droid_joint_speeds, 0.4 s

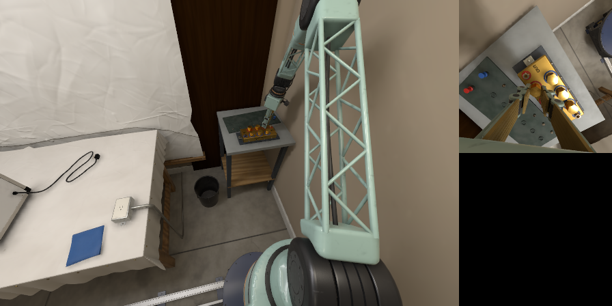R joints 18 57 86 11 34 -74, 900 -246 91, 8 9 -99, -72 69 0, 28. Torso joints 254. Camera 56 194 859, 63 -13 -77, -20 -98 0

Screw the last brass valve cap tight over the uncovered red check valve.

[0.00, 0.00, 0.00, 0.00, 0.00, 0.00, 0.78, 0.000]
